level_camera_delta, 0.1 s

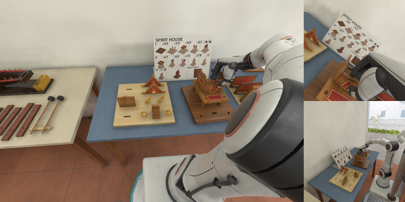R 356 451 498, 0 100 2, -12 -2 99, 23, tips 21 45 176, 33 89 178, 9 88 177, -14 57 93, -30 56 83. Base. Head -4 51. Camera 615, 0 78 63, 100 0 0

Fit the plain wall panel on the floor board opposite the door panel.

R499494499500500500507t500495500i500505500m500505500r500500501l500500501 B500500500
